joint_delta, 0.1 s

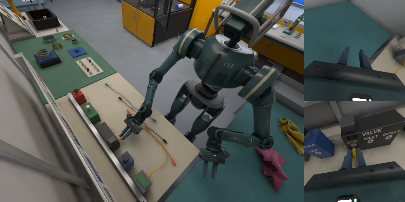R joints 30 16 -45 79 -11 -49 -126, 633 -124 58, 84 0 -54, 0 -100 0, 14. L joints 5 41 -29 126 -15 -94 -106, 439 337 137, 63 52 -58, 63 -77 -1, 31. Torso joints 481. Base. Camera 783 186 855, -47 -40 -79, -74 66 10

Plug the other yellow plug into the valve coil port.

R506498500492503503499486
